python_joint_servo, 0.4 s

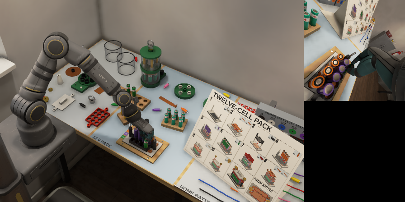R joints 4 34 -48 119 -15 12 63, 315 -361 897, -1 0 -100, 0 -100 0, 7, tips 13 25 104, 13 51 106, 6 38 53. Torso joints 566. Base. Camera -459 -913 2029, 60 40 -69, 56 -83 0
arm.servo_j([0.062, 0.591, -0.836, 2.071, -0.254, 0.209, 1.099])
arm.gripper.move(0.007)
arm.move_thumb(0.013, 0.025, 0.104)
arm.move_index(0.013, 0.051, 0.106)
arm.move_middle(0.006, 0.038, 0.053)
torso.move(0.566)
base.move(0.000, 0.000, 0.000)

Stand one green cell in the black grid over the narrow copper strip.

arm.servo_j([0.062, 0.590, -0.836, 2.071, -0.255, 0.209, 1.099])
arm.gripper.move(0.011)
arm.move_thumb(0.013, 0.022, 0.104)
arm.move_index(0.013, 0.054, 0.106)
arm.move_middle(0.006, 0.037, 0.053)
